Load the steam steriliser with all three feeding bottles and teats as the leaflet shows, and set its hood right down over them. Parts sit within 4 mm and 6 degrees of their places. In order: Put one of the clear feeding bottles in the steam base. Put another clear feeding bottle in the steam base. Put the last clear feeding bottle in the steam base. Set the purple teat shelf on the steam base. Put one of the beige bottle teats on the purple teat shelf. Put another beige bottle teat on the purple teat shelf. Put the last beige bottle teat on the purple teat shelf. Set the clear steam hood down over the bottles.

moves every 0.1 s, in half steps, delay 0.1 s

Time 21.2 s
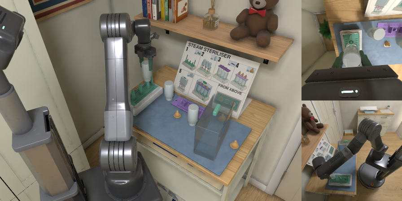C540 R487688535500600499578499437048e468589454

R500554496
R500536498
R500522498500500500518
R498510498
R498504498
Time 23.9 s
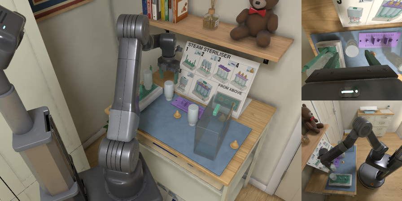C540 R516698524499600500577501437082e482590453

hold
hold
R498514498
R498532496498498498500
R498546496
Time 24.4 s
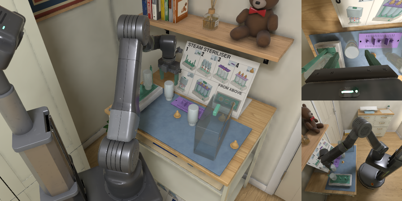C540 R516701524500600500577500437082e483591454

R498550498
R498540498
R500522498502500500460
R500508498502500500460
R498502498500500500460
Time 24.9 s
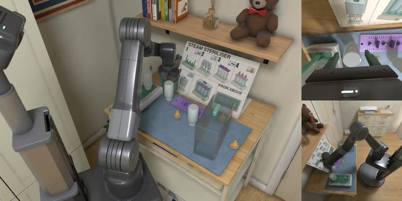C540 R516711524500600500578500437074e484595459

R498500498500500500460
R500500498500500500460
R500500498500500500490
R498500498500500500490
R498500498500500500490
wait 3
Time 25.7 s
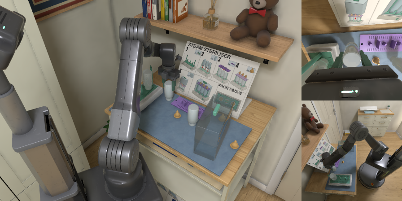C540 R516711524500600500578499437050e483595459

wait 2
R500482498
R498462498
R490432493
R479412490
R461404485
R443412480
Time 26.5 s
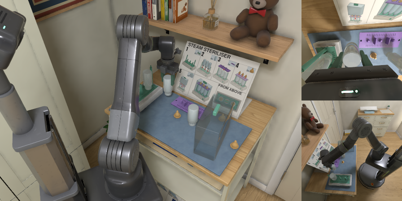C540 R514698523500600500578500437051e481589453

R430420475500500500490
R422428474500500500490
R417434480500500500490
R415438488
R413444504
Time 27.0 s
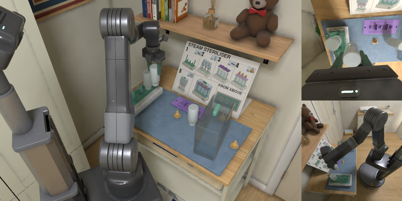C540 R495678518501600500578500437050e471578438

R418452518
R440468526
R464482523500502502500
R485492515
hold
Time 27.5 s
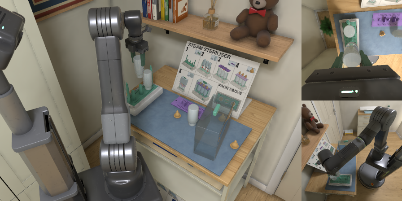C540 R477667522500600500578499437050e464577436

hold
hold
hold
R500516498
R502534498
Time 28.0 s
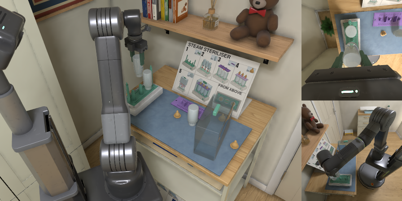C540 R477667523500600500577500437050e464577436

R502558498
R500576498500500498500
R500586498
R500582498
R500570498
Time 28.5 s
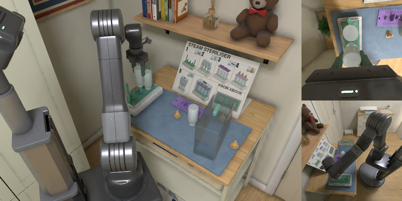C540 R477686523501600499577499437050e463581443

R500556498
R500536498
R500522496500500500516
R500510498
hold
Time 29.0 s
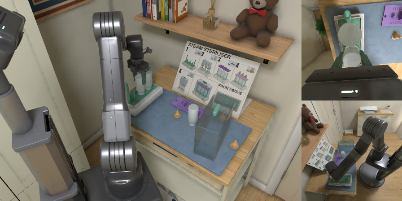C540 R477698523501600499577499437050e463585449

hold
R500500498
hold
hold
hold
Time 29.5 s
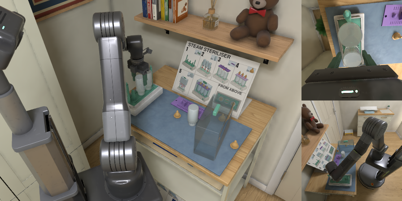C540 R477698523501600499577499437066e463585449

hold
R500482498
R500464498
R500446498
R502436496
R515434487
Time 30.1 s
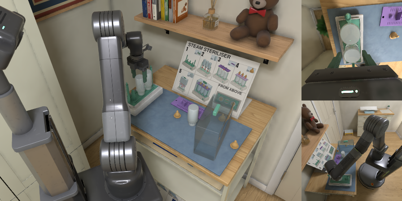C540 R477691523501600500577499437066e463583446

R532442476500500500516
R553462458
R570486443
R581504438500500502500
R583514438
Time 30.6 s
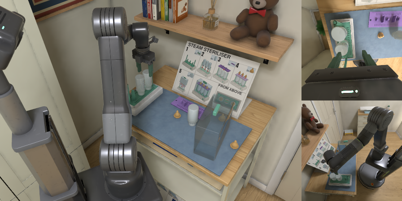C540 R487680515501600500577499437066e468576436

R581520438
R579522438
R577524438
R579524438
R579526440
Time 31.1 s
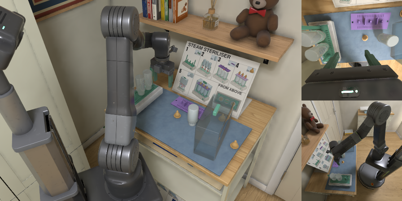C540 R509685498499600500578500437082e476574430

R579526440
R577528438
R577528440
R575530441500498500500
R570530445
